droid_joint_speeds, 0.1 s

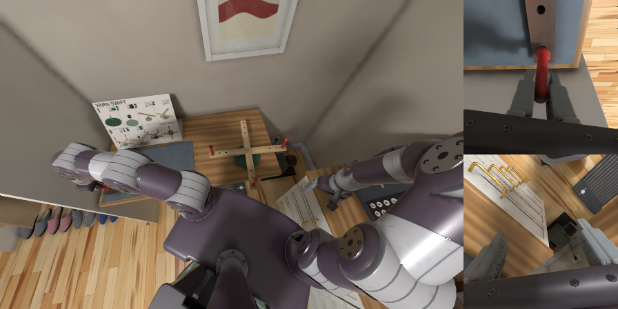R joints 10 2 31 127 3 19 -13, 325 -227 245, -1 1 -100, 0 100 1, 94. L joints 101 63 22 51 -4 27 13, -41 755 107, -10 27 -96, -93 -36 0, 21. Torso joints 819. Base. Camera 33 31 879, 43 20 -88, 42 -91 -1

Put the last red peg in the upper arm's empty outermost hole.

[0.00, 0.00, 0.00, 0.00, 0.00, 0.00, 0.01, 0.00, -0.13, -0.65, 0.23, 0.55, 0.15, -0.08, -0.36, 1.00, 0.000, 0.000, 0.000, 0.00]
